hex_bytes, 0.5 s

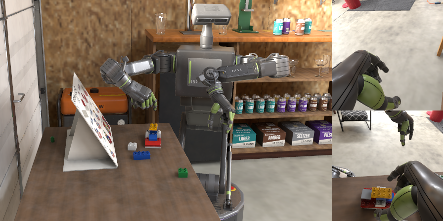R -76 485 1558, 13 90 43, 95 1 -30, 44, tips 15 7 124, 15 89 125, 6 44 74, -10 40 66, -22 39 60. L 218 534 1452, -23 93 -30, -80 0 59, 37, tips 15 -11 125, 15 -83 125, 6 -43 74, -10 -40 66, -21 -39 59. Base. Camera 1382, 1 31 95, 100 -2 0

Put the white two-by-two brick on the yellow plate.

8D94C75905F7842BF3BA87FE85980080077F7FE800800800800800800800800800AC1CDD93A6678C3BCF9C3800800800800800800800800800800800800800800800800800800
